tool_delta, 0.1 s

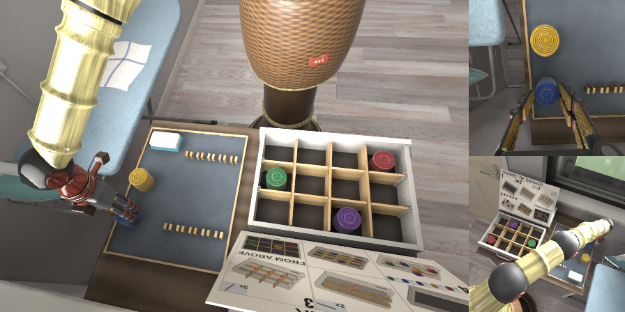R -374 657 203, 0 100 0, 99 0 -17, 54. Camera 728, -9 87 48, 99 11 0

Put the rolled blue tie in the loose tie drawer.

R499500491500500500494
